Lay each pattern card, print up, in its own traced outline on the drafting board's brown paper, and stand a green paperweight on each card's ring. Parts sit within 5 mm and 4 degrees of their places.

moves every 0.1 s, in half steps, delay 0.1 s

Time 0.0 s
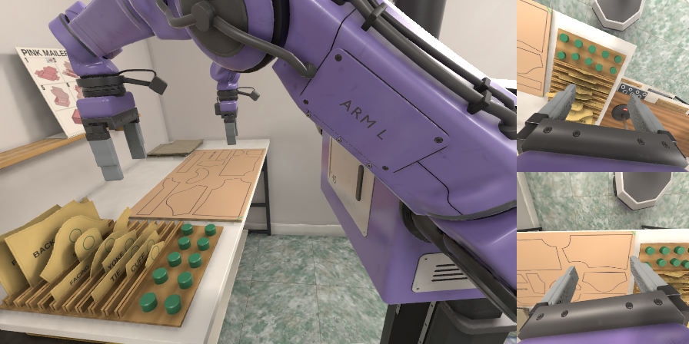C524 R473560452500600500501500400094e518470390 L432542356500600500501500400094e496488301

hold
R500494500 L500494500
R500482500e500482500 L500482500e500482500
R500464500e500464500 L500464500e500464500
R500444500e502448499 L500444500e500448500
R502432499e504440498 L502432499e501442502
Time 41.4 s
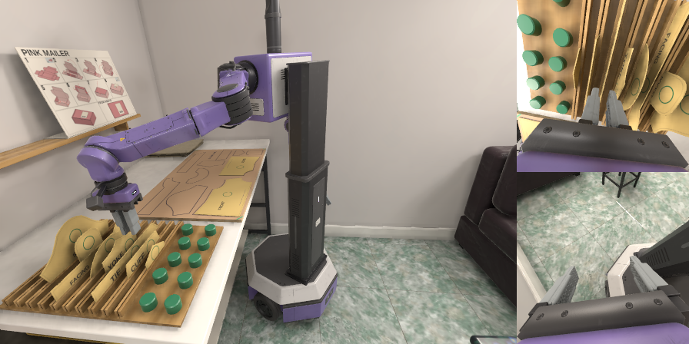C524 R590707563541575448439481423094e547584594 L406599381503600501401503513017e480525412

hold
L498506496499502503500
hold
hold
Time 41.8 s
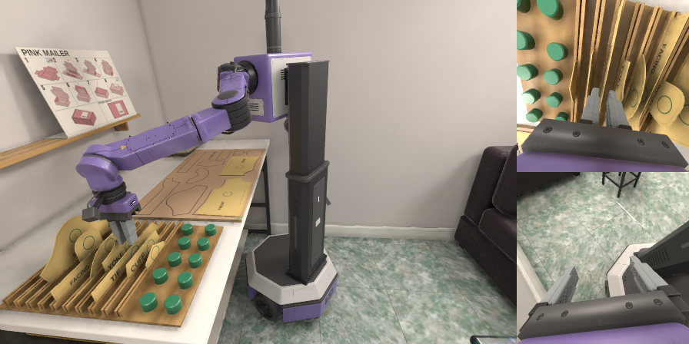C524 R590707563541575448439481423094e546584594 L405602377500600500401500515017e479528413

hold
L498522501
L498544501
L498560501
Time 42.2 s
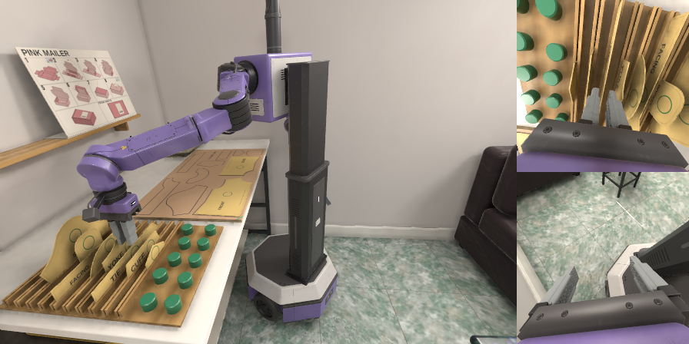C524 R590707563541575448439481423094e546584594 L405602377499600500401499516017e479529413

L497560499e481508501
L498544501e485500500
hold
hold
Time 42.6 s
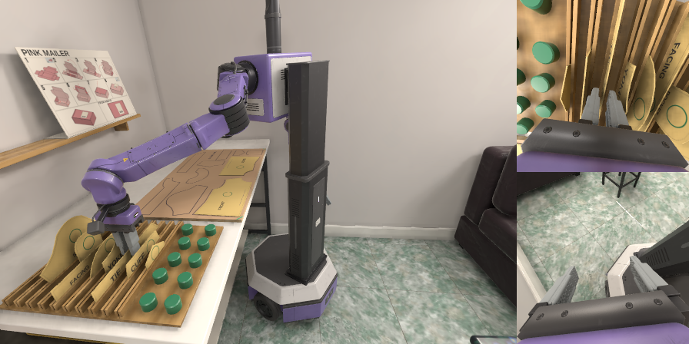C524 R590707563541575448439481423094e546584594 L405611377499600500401499516017e477531413

L502502499500500500483
hold
hold
hold
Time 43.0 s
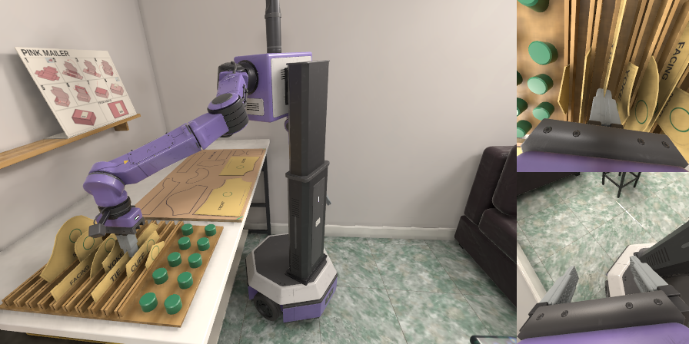C524 R590707563541575448439481423094e547584594 L405612377499600500401499516001e476530413

L500496500
L500482500
L500462500
L502434504
L501410508e521460494
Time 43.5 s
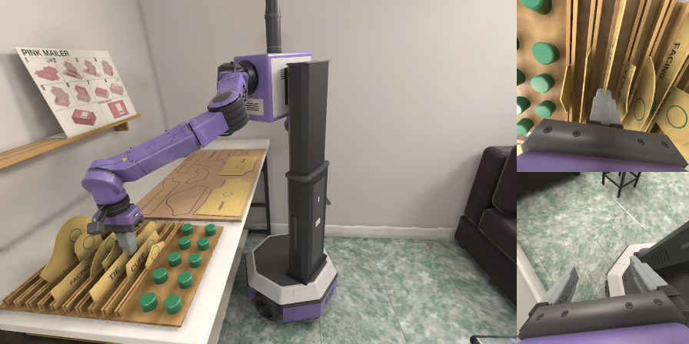C524 R590707563541575448439481423094e547584594 L405609377499600500401499516001e477529413

L501394523499500498500e523450493
Re499500503 L500390543500500494500e524444495
L500406574498500490500
L498428602498500486500
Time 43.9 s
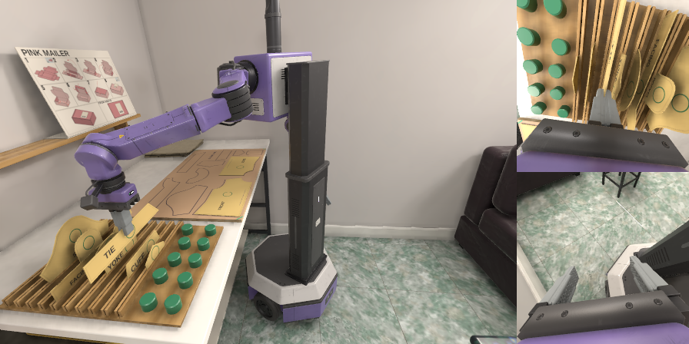C524 R590707563541575448439481423094e547584593 L405594381500600500401501516001e480522412

L498458628498500484500
L499484645499500481500
L500504653499500481500e473462498
L499512658498500479500e456470498
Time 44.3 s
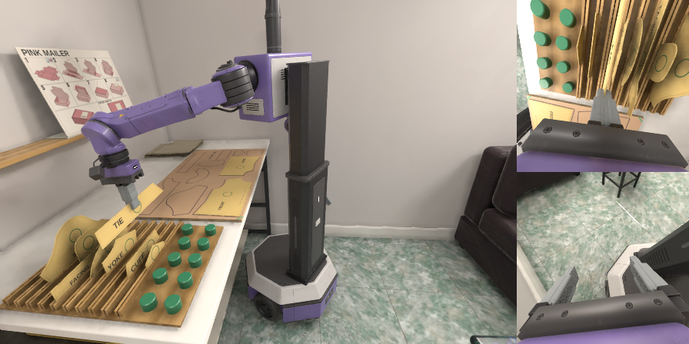C524 R590707563541575448439481423094e547584594 L405587399508600498402509516001e481513412

L500516660498500479500
L500516660498500479500
L500516660498500479500
L500516660499500481500
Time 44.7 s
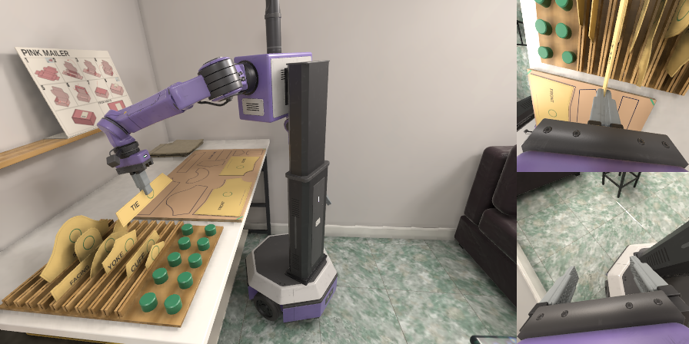C524 R590707563541575448439481423094e547584594 L404589423518598496403519516001e474509411

L502516659499500481500
L501516657499500481500
L501516657498500479500
L499514658498500479500
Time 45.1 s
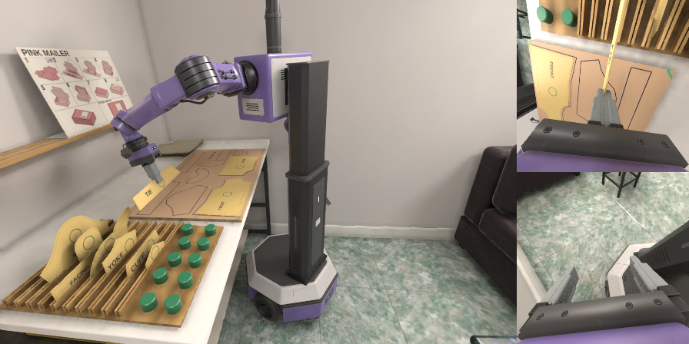C524 R590707563541575448439481423094e546584594 L404592447528596495405529515001e460507413

L499514656498500479500
L499514656499500481500
L499514656499500481500
L499514658499500481500
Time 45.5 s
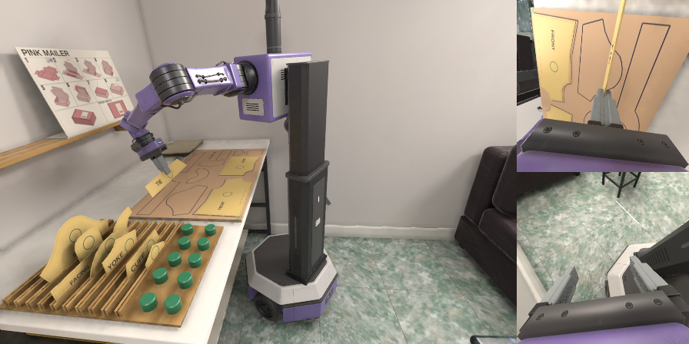C524 R590707563541575448439481423094e546584594 L404594470538592494409539515001e441510419

L499514658497498482500
L499514658497498482500
L499512658497500482500
L499512658499500481500
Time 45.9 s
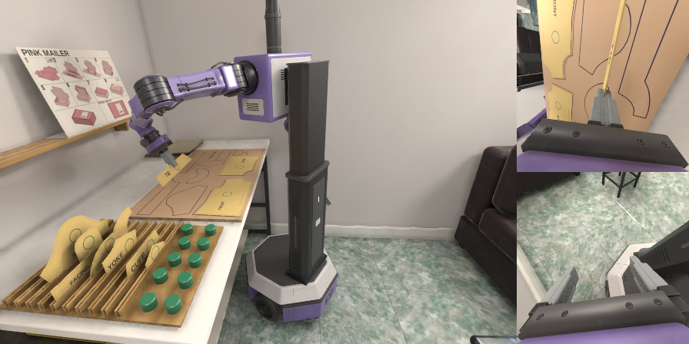C524 R590707563541575448439481423094e546584594 L404596494547588492413548513001e424516432

L499512658499500481500
L499514656499500481500
L499514656497500482500
L499514656497500482500e453536649
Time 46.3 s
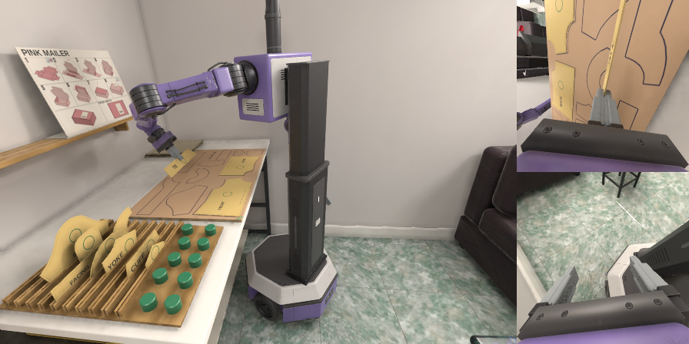C524 R590707563541575448439481423094e546584594 L404598518556582491419557513001e410522451

L498514654498500484500e468540649
L498516650500498483500
L498522639500498485500
L498528628498498486500
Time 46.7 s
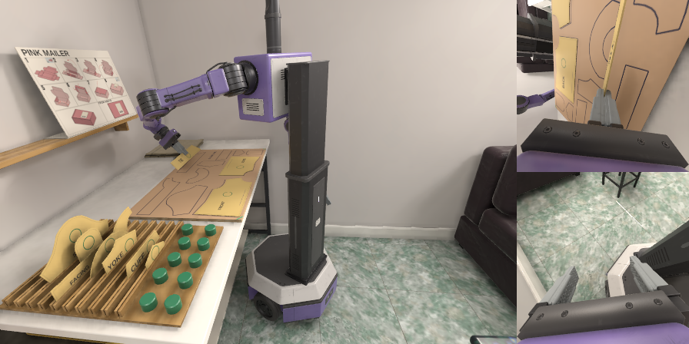C524 R590707563541575448439481423094e546584594 L403600541564576489425565512001e404528474

L499540608499500487500
L497550588
L497554557500500496500
L498550531
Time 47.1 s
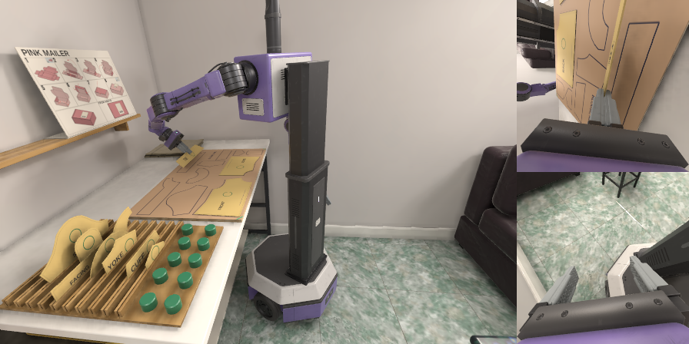C524 R590707563541575448439481423094e547584594 L403606557569571488430570511001e405533496

L498536512
hold
hold
hold
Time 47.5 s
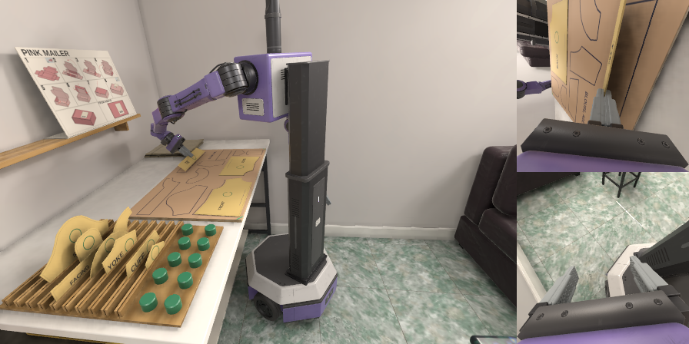C524 R590707563541575448439481423094e547584594 L403611560570571489430571511001e408537504

hold
hold
L498506501
L498510501499500498530
hold
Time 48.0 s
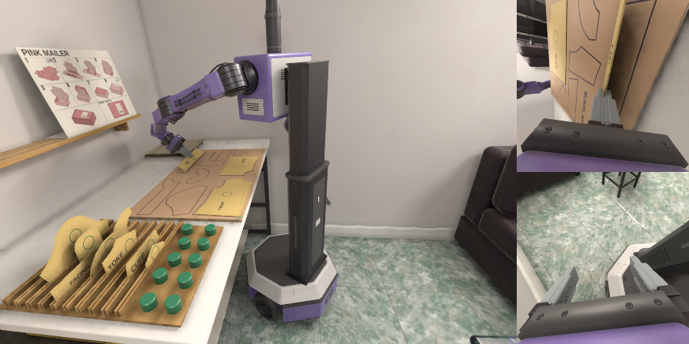C524 R590707563541575448439481423094e547584594 L403612560569571489430570511001e408537504

hold
hold
hold
L494500500
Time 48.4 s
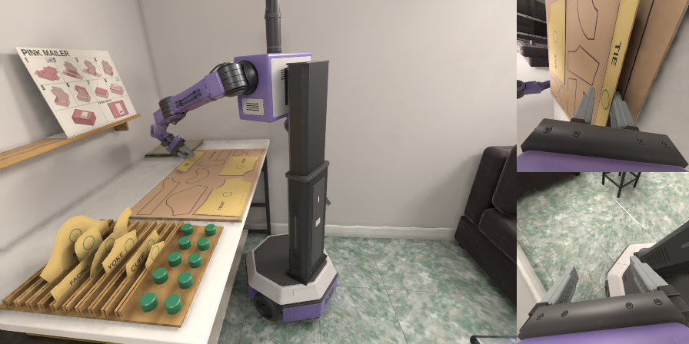C524 R590707563541575448439481423094e547584594 L403613560570570488430571511031e409538505

L489500500
L484500502
L482498503
L477498503
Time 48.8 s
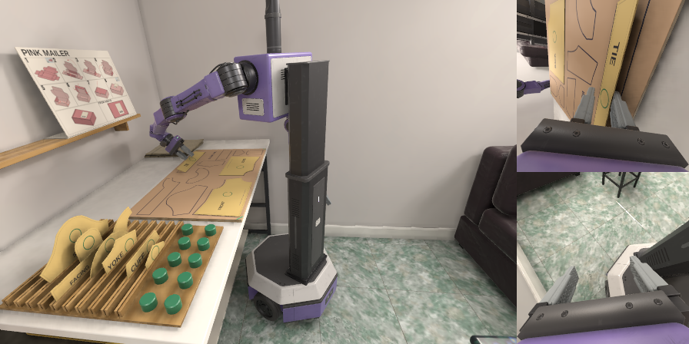C524 R590707563541575448439481423094e547584594 L401613560570570488431571511031e410539507

L474496504
L474484504
L476468503
L482450503
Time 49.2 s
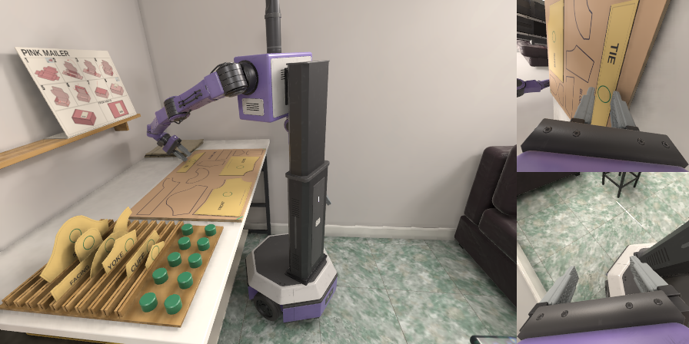C524 R590707563541575448439481423094e547584594 L398612561570570489431571511031e412539511

L487440501
L494444500
L496456500e486482476
L498474501
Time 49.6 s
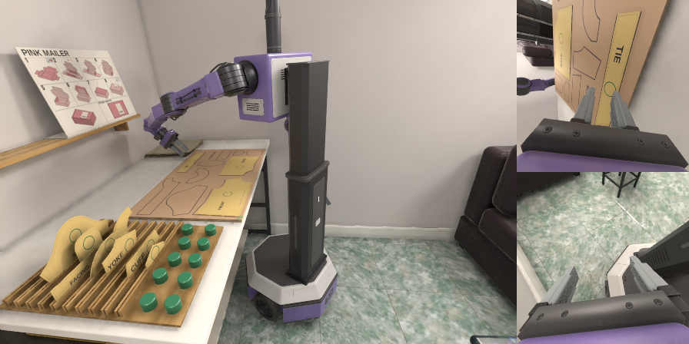C524 R590707563541575448439481423094e547584594 L396604561570571488430571511031e410535510

L500486500
hold
hold
hold
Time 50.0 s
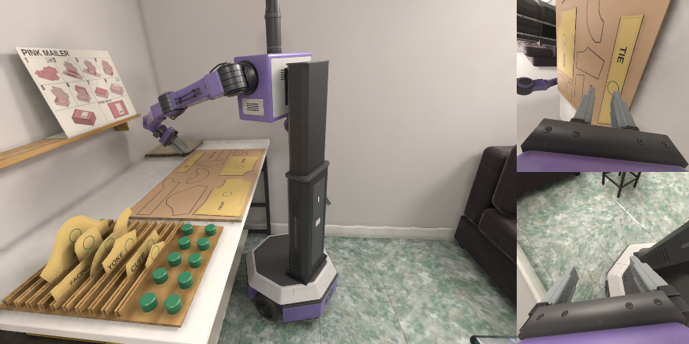C524 R590707563541575448439481423094e546584594 L396601561570570488430571511031e409534508

hold
L498500479502500504486
L496498454502500506500
L493496414503500512500
L492492385503500514500
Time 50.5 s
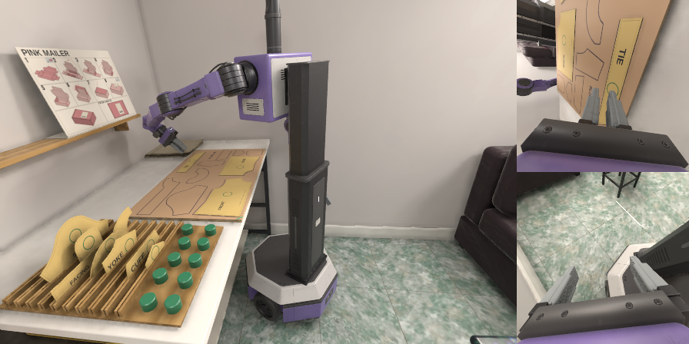C524 R590707563541575448439481423094e546584594 L395601559569571489430570511017e407533504

L490492359502500516500e482472333
L490492349503500518500
L490490342503500518500
L489490340503500518500
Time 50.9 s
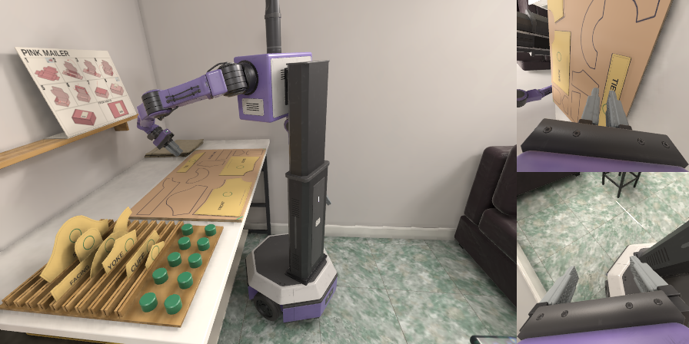C524 R590707563541575448439481423094e547584594 L394600541563577490424564512017e403529481

L491490340503500518500
L491492340501500519500
L491492340501500519500
L488490339501500519500
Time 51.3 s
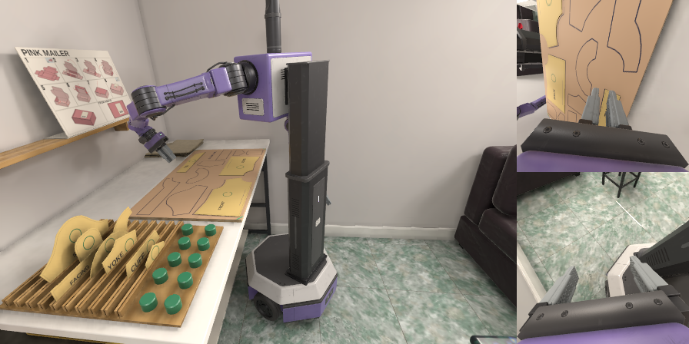C524 R590707563541575448439481423094e547584594 L392599517555583492418555513017e407523457

L488490339503500518500
L488490339503500518500
L490492338501502519500
L489490340501502519500
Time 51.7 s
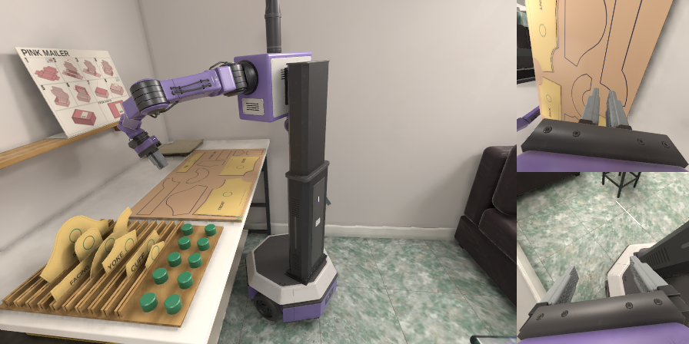C524 R590707563541575448439481423094e547584594 L390598493546589494412546514017e418518439

L489490340501502519500
L489490340502500521500e591466433
L489490340502500521500
L489490340502500521500
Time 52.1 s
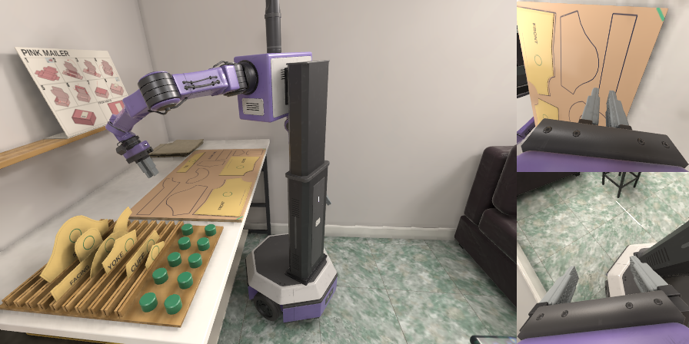C524 R590707563541575448439481423094e547584594 L388596469537593495408537515017e431513425

L487488341501500519500
L489490340501500519500
L489490340501500519500
L487490341502500521500
